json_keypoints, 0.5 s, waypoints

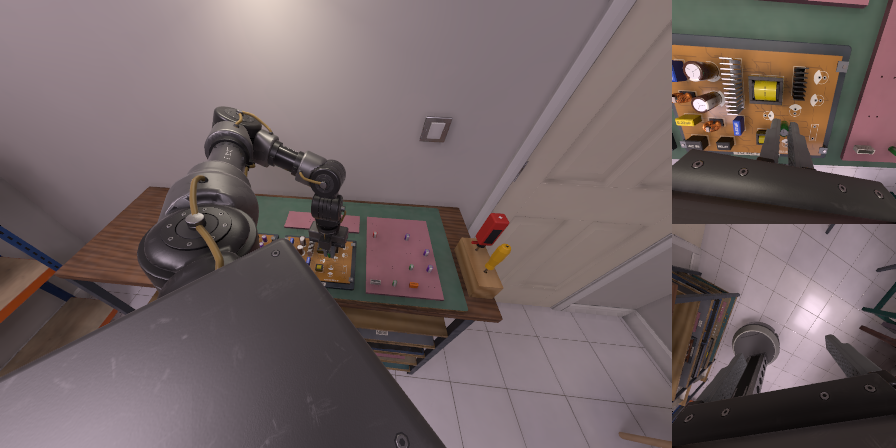R 450 -444 386, 0 0 -100, 0 -100 0, 110. L 342 439 76, 1 0 -100, 62 -79 0, 12. Base. Head 54 47. Camera 96 65 688, 40 56 -73, 81 -59 0
{"right": {"points": [450.4, -443.9, 505.7, 450.4, -378.8, 385.7, 450.3, -508.8, 385.6]}, "left": {"points": [341.6, 438.9, 196.1, 352.2, 426.5, 76.2, 332.6, 451.4, 76.0]}, "base": [0.0, 0.0, 0.000], "head": [0.942, 0.813]}

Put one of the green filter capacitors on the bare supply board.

{"right": {"points": [451.1, -444.1, 505.3, 451.1, -379.1, 385.3, 451.0, -509.1, 385.3]}, "left": {"points": [322.4, 456.8, 178.0, 330.2, 449.9, 58.1, 315.3, 463.3, 58.0]}, "base": [-0.1, 0.0, 0.000], "head": [0.939, 0.813]}
